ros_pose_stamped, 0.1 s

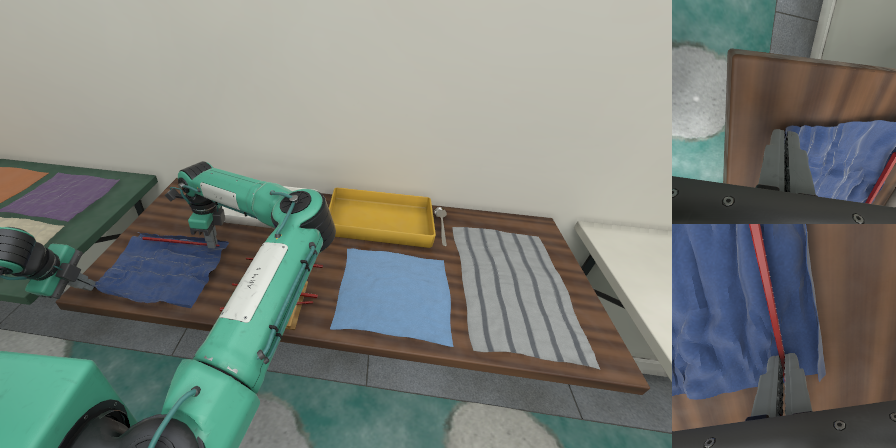R 669 -44 34, 0 2 -100, 100 1 0, 4. L 487 203 29, 41 -12 -91, 91 -5 42, 2. Base. Camera -41 -431 698, 78 4 -62, 9 -100 4
right_pose: {position: {x: 0.6691, y: -0.0436, z: 0.0342}, orientation: {x: -0.702, y: -0.712, z: -0.007, w: 0.007}}
right_gripper: {position: 0.0038}
left_pose: {position: {x: 0.4874, y: 0.2033, z: 0.0287}, orientation: {x: 0.717, y: 0.663, z: 0.113, w: 0.185}}
left_gripper: {position: 0.0015}
base: {forward: 0.0000, left: 0.0000, turn_left: 0.000}

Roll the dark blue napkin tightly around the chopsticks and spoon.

right_pose: {position: {x: 0.6726, y: -0.0288, z: 0.0207}, orientation: {x: -0.705, y: -0.709, z: -0.013, w: 0.011}}
left_pose: {position: {x: 0.4874, y: 0.2031, z: 0.0287}, orientation: {x: 0.717, y: 0.662, z: 0.113, w: 0.185}}
left_gripper: {position: 0.0001}
